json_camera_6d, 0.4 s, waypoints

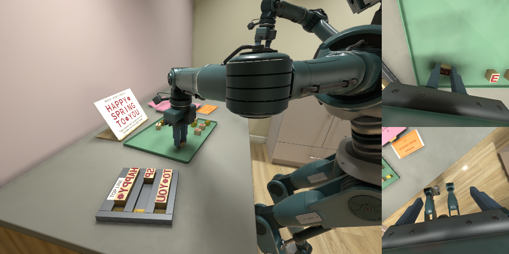R 333 -334 859, -3 90 43, 64 -31 70, 110. L -36 47 614, -3 90 43, 59 -33 73, 24. Base. Camera 338, 3 -90 -43
{"right": {"position": [0.333, -0.334, 0.859], "rotation": [-0.767, -0.299, 0.568, 0.641, -0.315, 0.700], "gripper": 0.110}, "left": {"position": [-0.036, 0.047, 0.614], "rotation": [-0.804, -0.281, 0.524, 0.594, -0.333, 0.732], "gripper": 0.024}, "base": [0.000, 0.000, 0.000]}

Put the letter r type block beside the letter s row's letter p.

{"right": {"position": [0.333, -0.334, 0.859], "rotation": [-0.767, -0.299, 0.568, 0.641, -0.315, 0.700], "gripper": 0.110}, "left": {"position": [-0.036, 0.042, 0.611], "rotation": [-0.809, -0.279, 0.518, 0.587, -0.335, 0.737], "gripper": 0.012}, "base": [0.000, 0.000, 0.000]}
